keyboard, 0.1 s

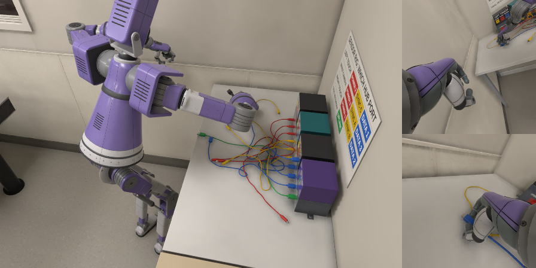R 211 1044 1246, -16 95 29, 87 0 49, 9, tips 17 30 107, 17 65 108, 6 43 74, -10 41 66. L -205 853 1453, 19 98 3, -96 19 -19, 7, tips 17 -31 106, 18 -63 108, 6 -43 74, -10 -40 66. Base. Camera 1041, -2 69 72, 100 3 0

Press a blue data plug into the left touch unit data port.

R> x3 index 0 -1 0
